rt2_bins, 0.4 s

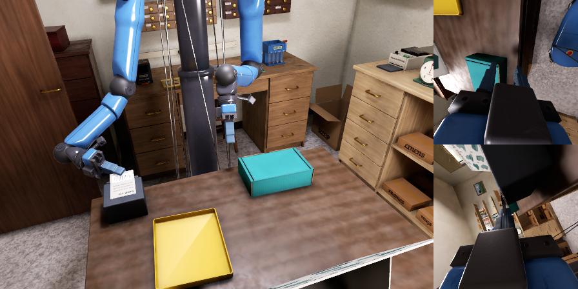R 469 -311 945, 46 87 -16, -25 -4 -97, 0. L 399 73 982, 41 -4 -91, -91 8 -41, 40. Base. Camera 1287 -73 1536, -84 9 -54, 14 99 -5

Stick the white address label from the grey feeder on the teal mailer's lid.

0 128 130 152 128 128 128 255 137 135 130 119 128 148 146 128 128 128
